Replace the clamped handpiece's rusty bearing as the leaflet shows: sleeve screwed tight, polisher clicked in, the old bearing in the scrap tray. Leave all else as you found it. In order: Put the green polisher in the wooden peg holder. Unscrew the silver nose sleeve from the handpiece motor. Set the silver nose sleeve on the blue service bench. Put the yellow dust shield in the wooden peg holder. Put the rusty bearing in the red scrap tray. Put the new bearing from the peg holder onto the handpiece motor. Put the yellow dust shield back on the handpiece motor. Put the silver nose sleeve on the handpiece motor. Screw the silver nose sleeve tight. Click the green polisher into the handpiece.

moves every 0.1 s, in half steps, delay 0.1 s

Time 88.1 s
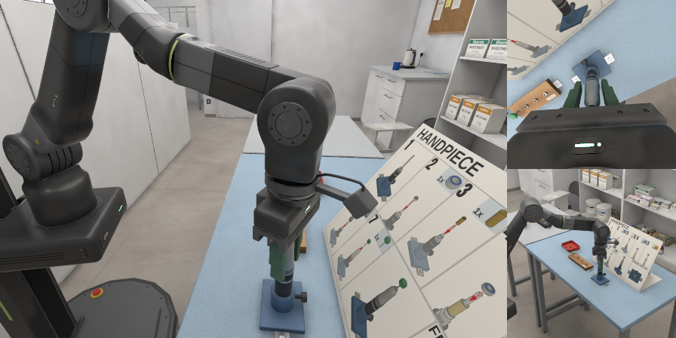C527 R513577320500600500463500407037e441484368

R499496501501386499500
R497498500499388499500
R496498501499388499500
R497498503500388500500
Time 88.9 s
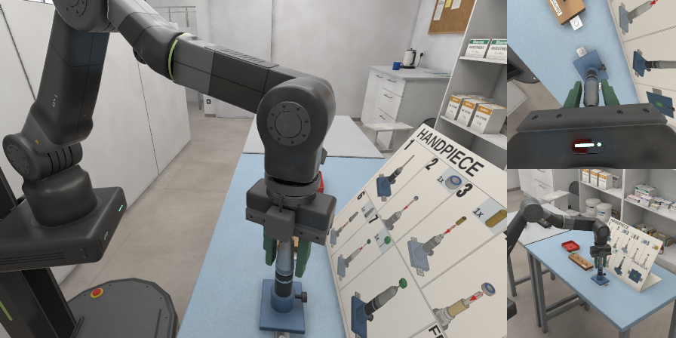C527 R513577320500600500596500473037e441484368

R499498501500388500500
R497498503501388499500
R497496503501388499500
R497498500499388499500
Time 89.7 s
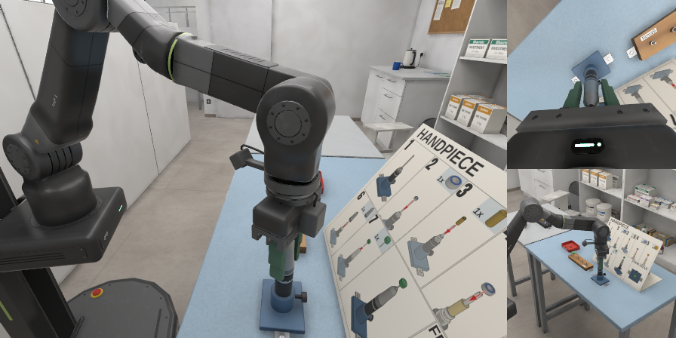C527 R513577320500600500556500583037e441484368

R499498501500502500463
hold
hold
hold
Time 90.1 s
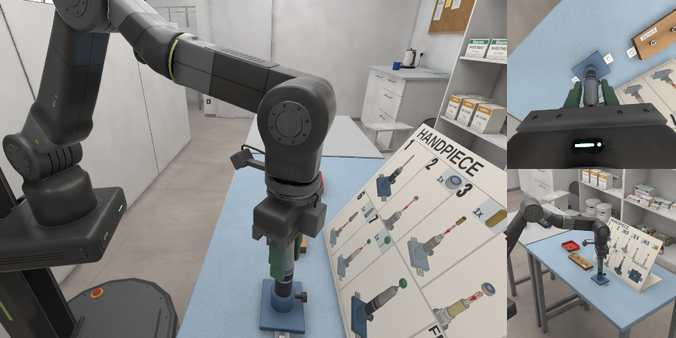C527 R513577320499600500557500582028e441484368

hold
hold
R500498503499506499500
R500498503499546499500
R500498503500588500500
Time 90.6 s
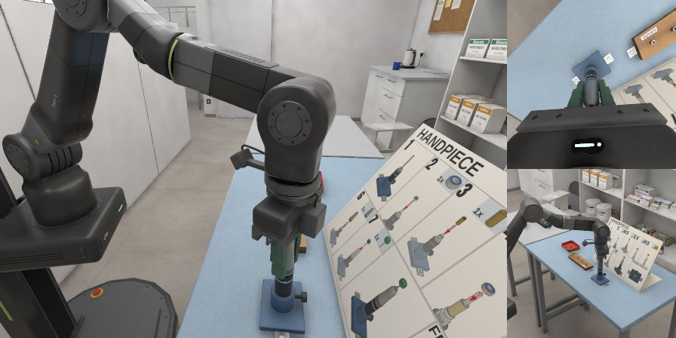C527 R513577320500600500561500579027e441484368

R500498503500608500500
R499498501500614500500
R499498501500614500500
R500498503500614500500
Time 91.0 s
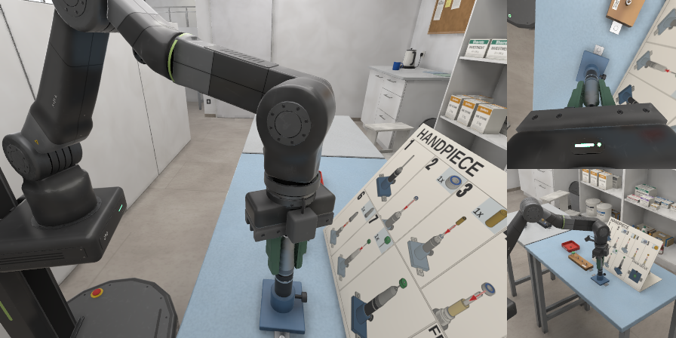C527 R513577320500600500599500511027e441484368

R500498503500614500500
R498498504500612500500
R498498504500612500500
R498498504500614500500
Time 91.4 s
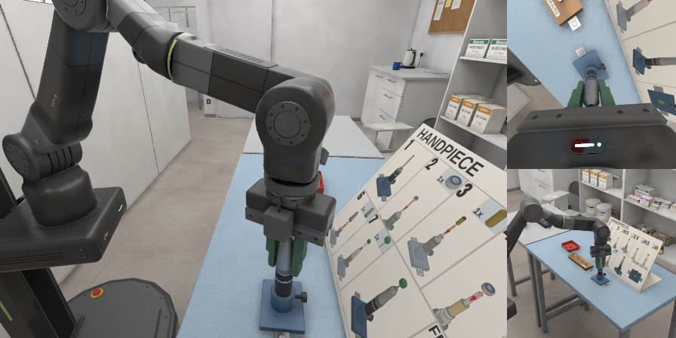C527 R513577320500600500575500434027e441484368

R498498504500614500500
R498498504501612501500
R498498504501612501500
R498498504500614500500
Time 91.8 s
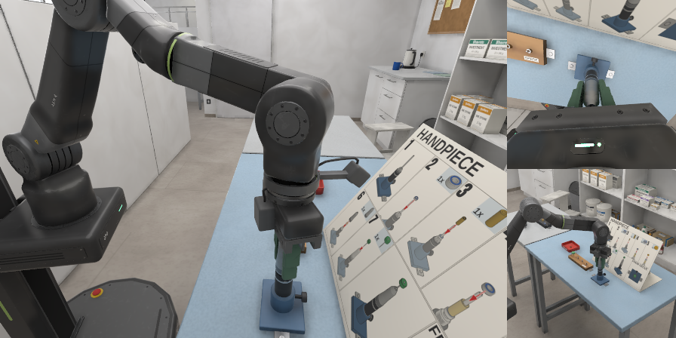C527 R513577320500600500501500400027e441484368

R498498504500614500500
R498498504500612500500
R498498504500612500500
R498498504500614500500
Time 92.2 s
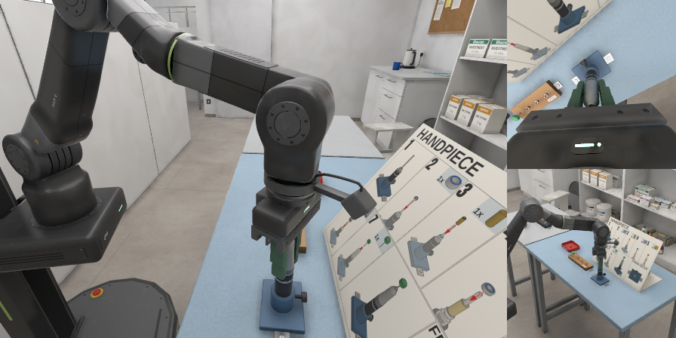C527 R513577320500600500427500432027e441484368

R498498504500614500500
R498498504500612500500
R498498504500612500500
R498498504500614500500
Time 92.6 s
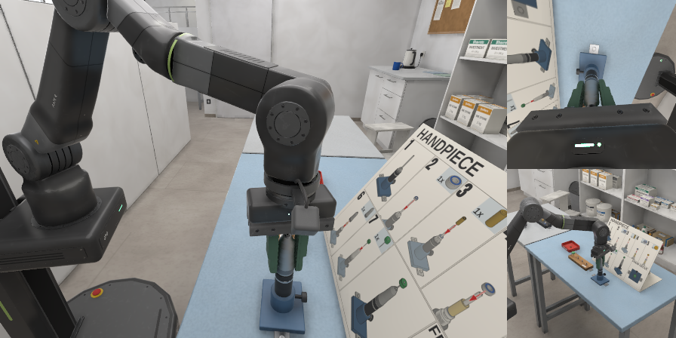C527 R513577320500600499400500509027e441484368

R498498504500614500500
R498498504501614499500
R498498504501612499500
R498498504501612501500
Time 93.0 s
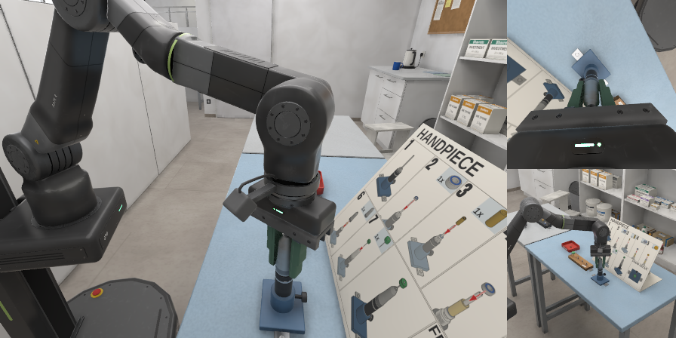C527 R513577320500600500440500580027e441484368

R498498504501614501500
R498498504500606500500
R500498503500566500500
R500498503501524499500
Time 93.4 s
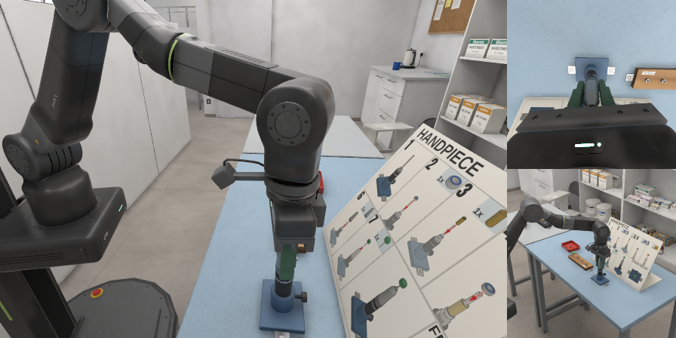C527 R513577320500600500513500599027e441484368

hold
hold
R498498504500500500510
hold
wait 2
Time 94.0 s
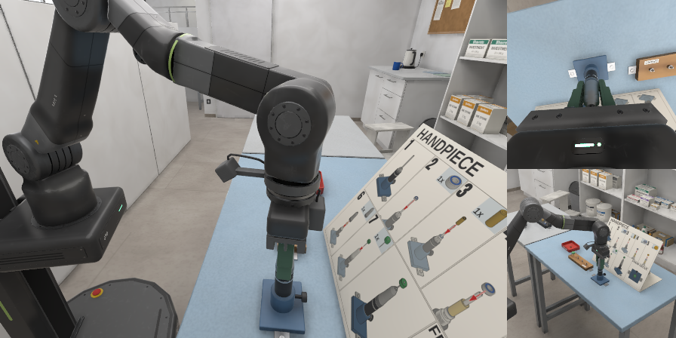C527 R513577320500600500518500598027e441484368

hold
hold
R497498500501476499500
R497498500501430499500
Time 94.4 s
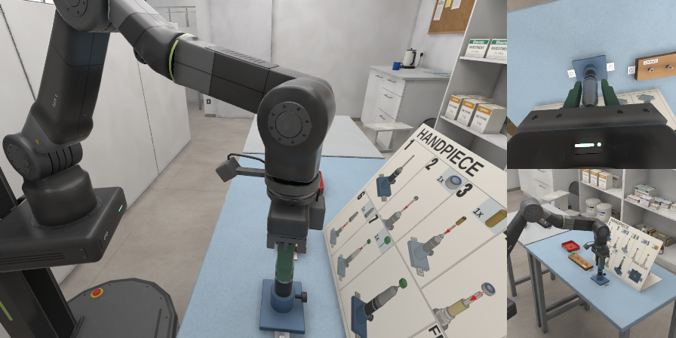C527 R513577321500600500516500599037e441484368

R499498501500398500500
R499498501499390499500
R499498501499388499500
R496496501500388500500
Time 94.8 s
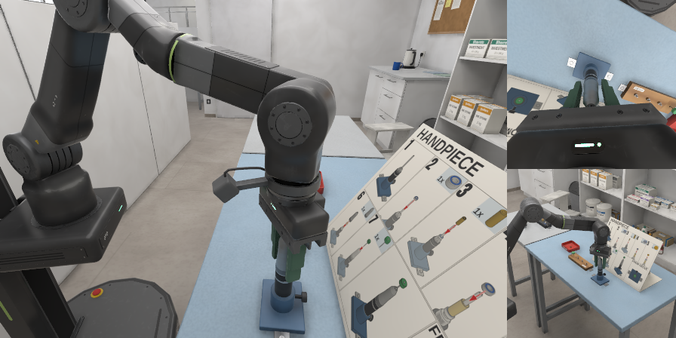C527 R513577320500600500446500584037e441484368

R497498503500388500500
R499498501500388500500
R499498501500388500500
R499498501500388500500
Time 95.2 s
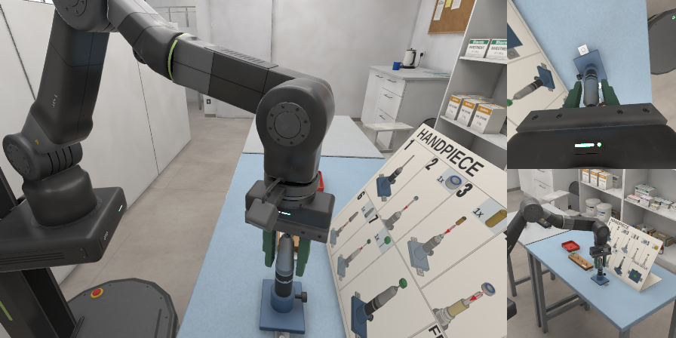C527 R513577320500600500401500516037e441484368

R499498501501388499500
R499498501501388499500
R497498503500388500500
R497498503499386499500
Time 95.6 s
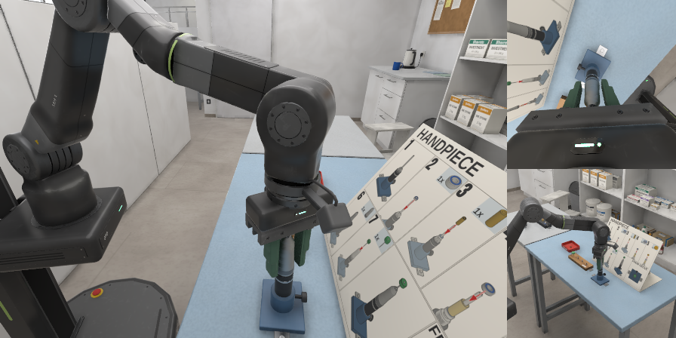C527 R513577320500600500422500438037e441484368

R499498501499386499500
R497498500500388500500
R499498501500388500500
R499498501500388500500
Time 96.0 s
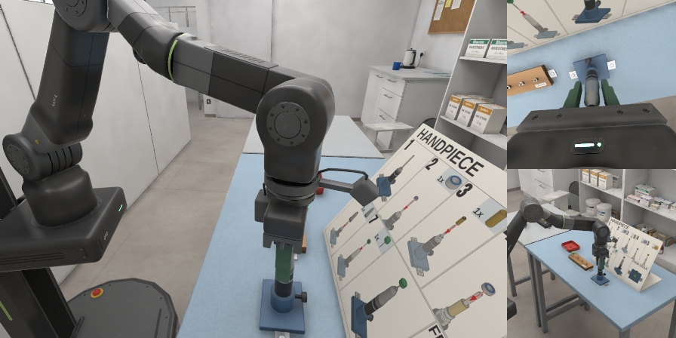C527 R513577320500600500494500400037e441484368

R497498503499388499500
R497498503499388499500
R497496503500388500500
R499498501500388500500
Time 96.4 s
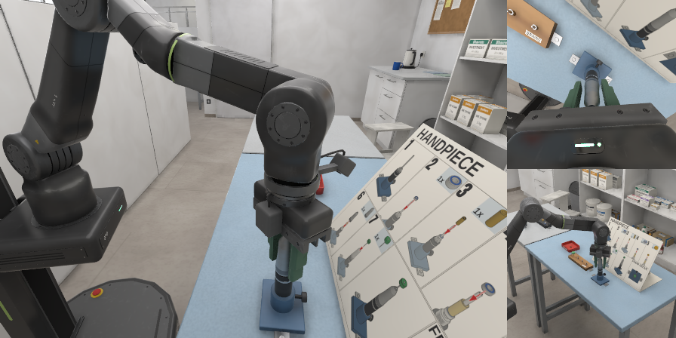C527 R513577320500600500570500429037e441484368

R499498501500388500500
R497498500500388500500
R499498501500388497500
R499498501500388497500
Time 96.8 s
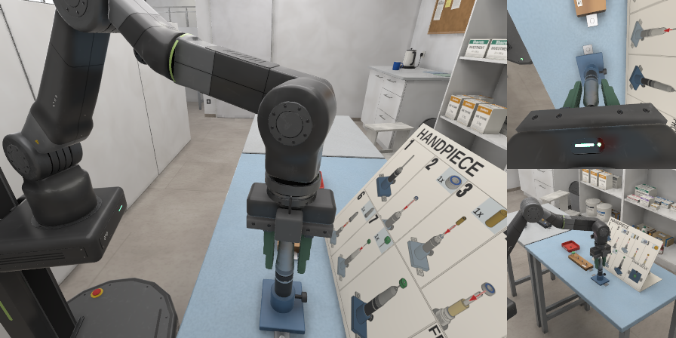C527 R513577320499600500600501504037e441484368

R497498503500388500500
R496498501500388500500
R499498501500412500500
R499496501499456499500
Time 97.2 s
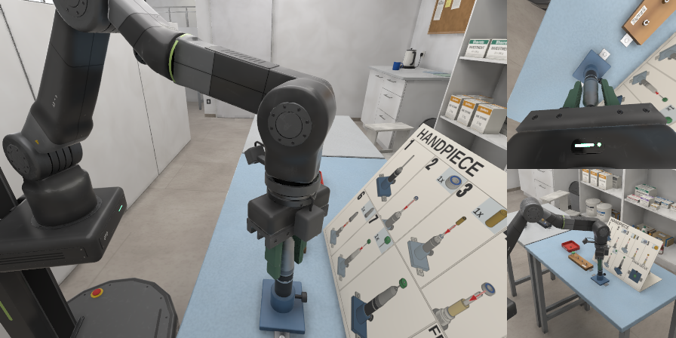C527 R513577320500600500565500576037e441484368

R499498501
hold
hold
R497498503500500500463
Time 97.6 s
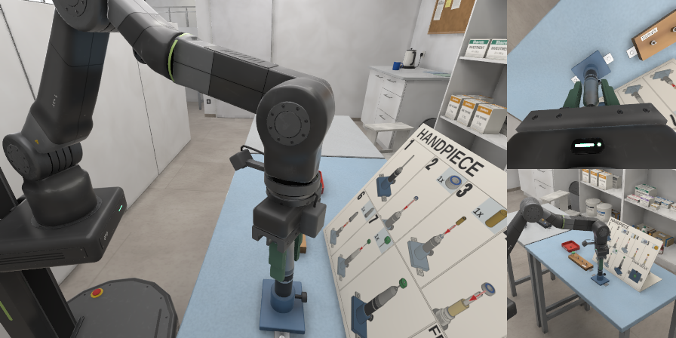C527 R513577320500600500556500583037e441484368

hold
hold
R499498501
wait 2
R500498503501526499500
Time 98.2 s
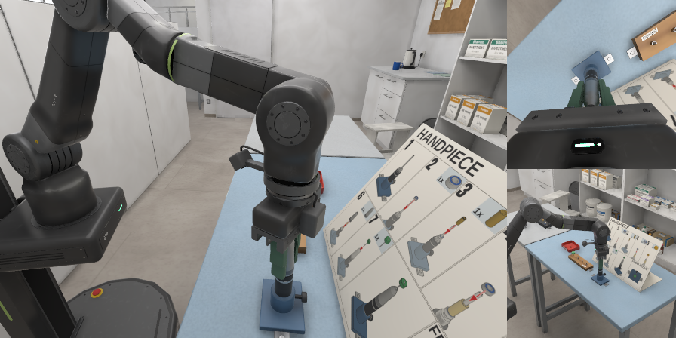C527 R513577320500600500556500583027e441484368

R500498503500570500500
R500498503500602500500
R500498503500612500500
R499498501500612500500
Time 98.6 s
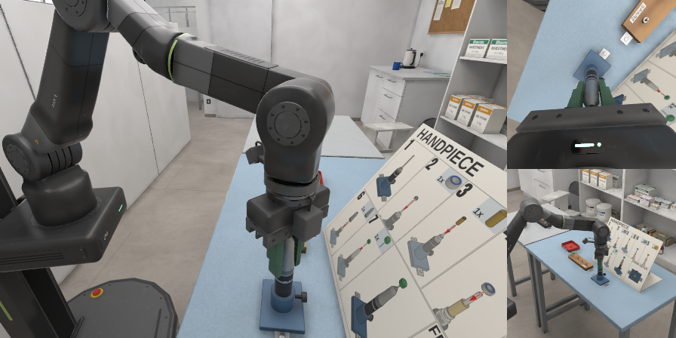C527 R513577320500600500591500541027e441484368

R499498501500614500500
R499498501500614500500
R499498501500612500500
R499498501500612500500
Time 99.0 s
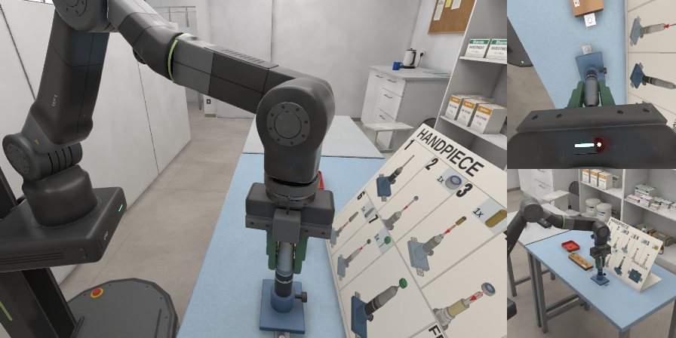C527 R513577320500600500592500460027e441484368

R499498501500612500500
R497498503500612500500
R497498503500612500500
R497498503501612501500
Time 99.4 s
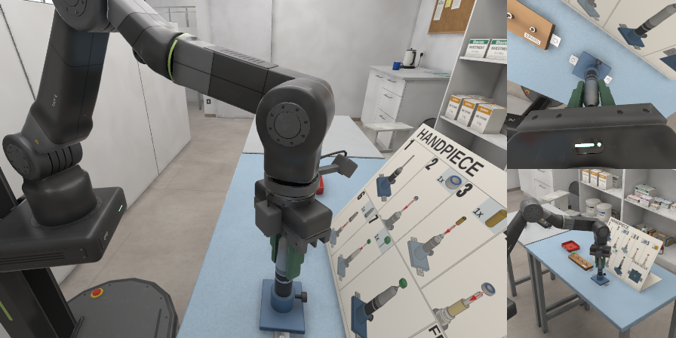C527 R513577320500600500532500405027e441484368

R497498503501612501500
R497498503500614500500
R497498503500614500500
R498498504500612500500
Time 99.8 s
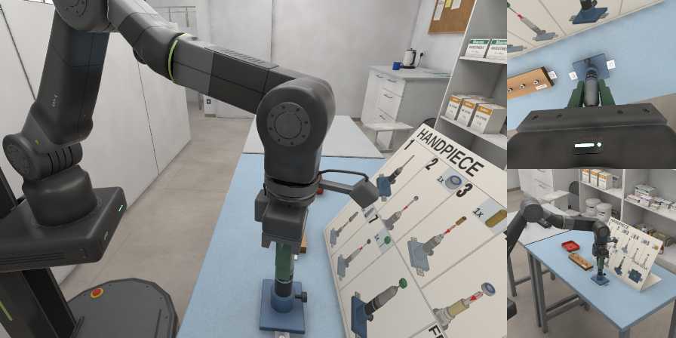C527 R513577320500600500451500413027e441484368

R498498504500612500500
R498498504500612500500
R498498504500612500500
R498498504501612501500
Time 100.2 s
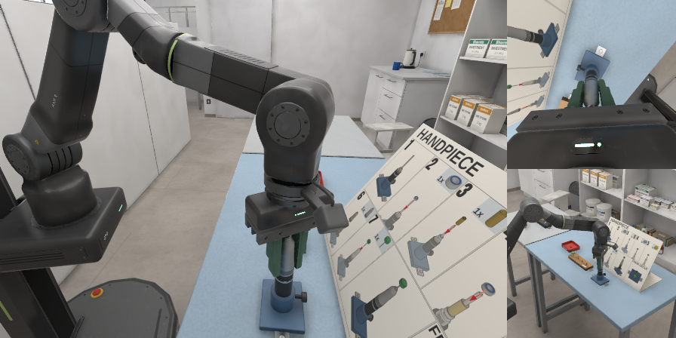C527 R513577320500600499402500478027e441484368

R498498504500612500500
R498498504500612500500
R498498504501612499500
R498498504501614499500
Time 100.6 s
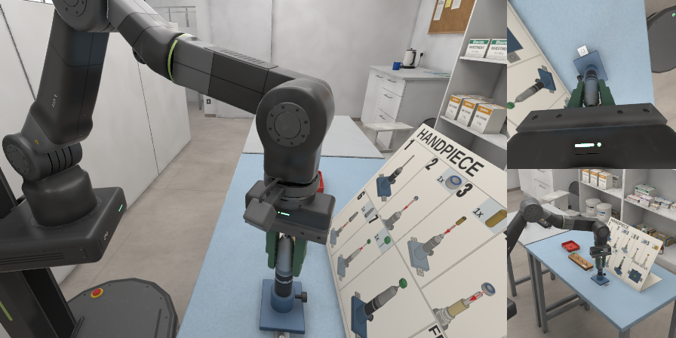C527 R513577320500600499418500558027e441484368

R498498504500614500500
R500498503500612500500
R500498503500612500500
R500498503500588500500
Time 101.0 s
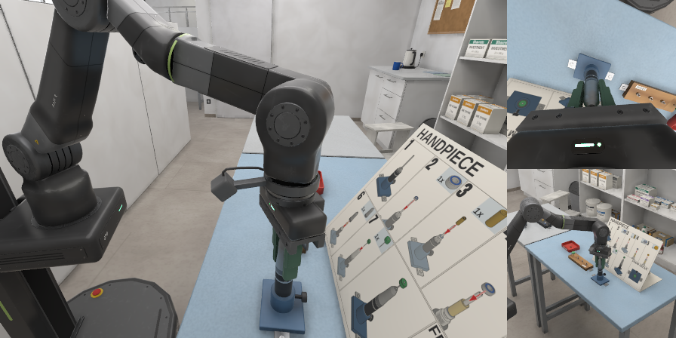C527 R513577320500600500488500599027e441484368

R500498503501542499500
hold
hold
R500498503500500500510
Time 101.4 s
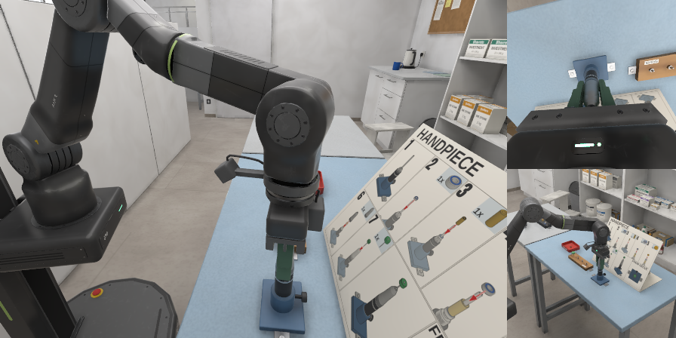C527 R513577320500600500518500598027e441484368

hold
hold
hold
R499498501501492499500
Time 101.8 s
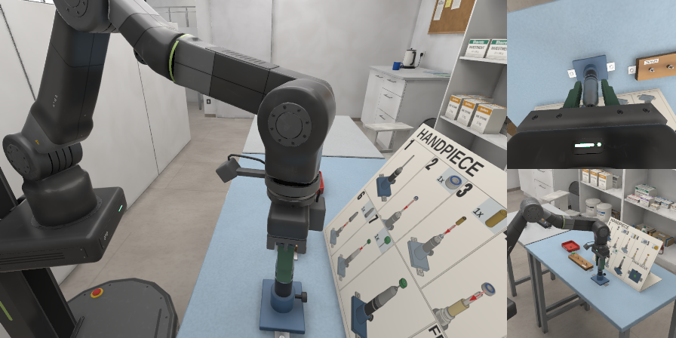C527 R513577320500600500518500598037e441484368

R499498501501454499500
R496498501500414500500
R496498501499394499500
R499496501499390499500
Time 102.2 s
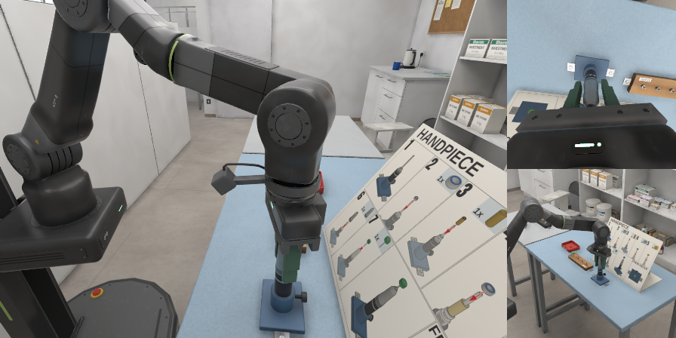C527 R513577320500600500466500594037e441484368

R499496501500390500500
R499498501500390500500
R499500501500390500500
R497498503500390500500
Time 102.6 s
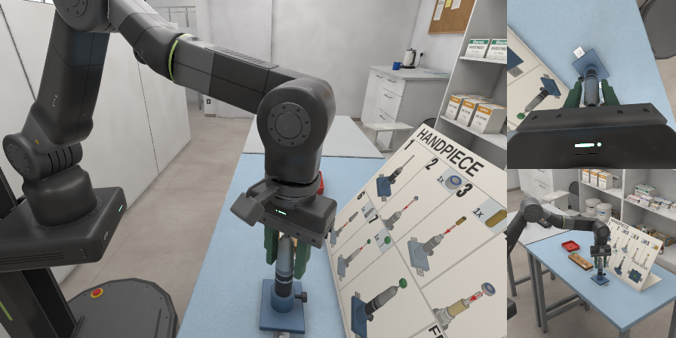C527 R513577320500600500408500539037e441484368

R497498503500390500500
R497498503501390499500
R499498501501390499500
R497498500500390500500
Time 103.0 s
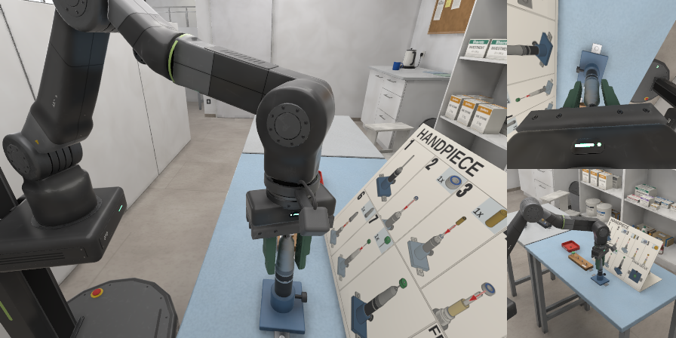C527 R513577320500600500409500459037e441484368

R497498500499390499500
R499498501499390499500
R499496501500390500500
R497498503500390500500
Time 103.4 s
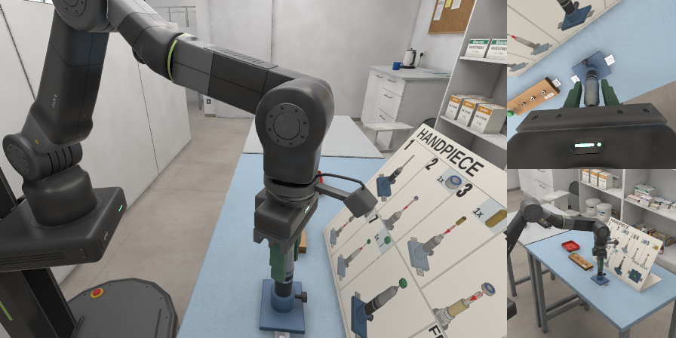C527 R513577320500600500468500405037e441484368

R497498503500390500500
R499498501499390499500
R499498501499390499500
R497498503500390500500
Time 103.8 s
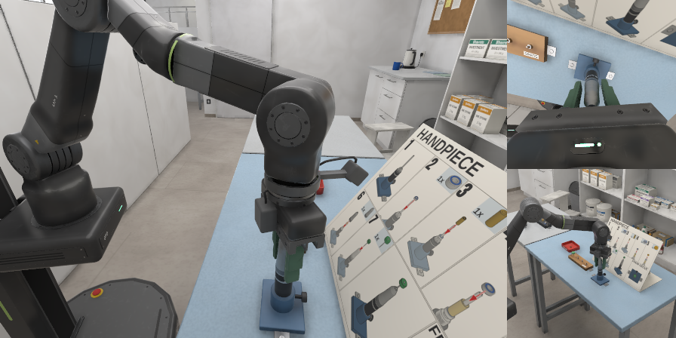C527 R513577320500600500547500412037e441484368

R497498503500390500500
R499498501500390500500
R499498501500390500500
R499498501499390499500
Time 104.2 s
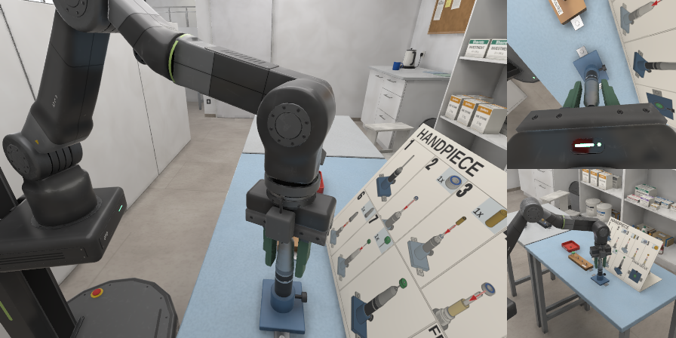C527 R513577320499600500597501474037e441484368

R499498501500390497500
R497496503501398499500
R497498500500436500500
R497498500500476500500
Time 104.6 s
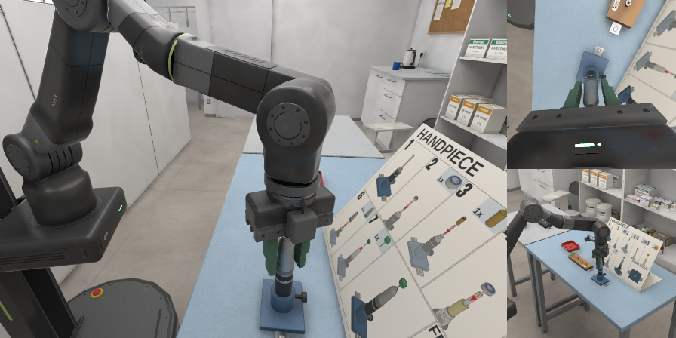C527 R513577320500600500591500541037e441484368

hold
hold
R499498501499500499463
hold
hold
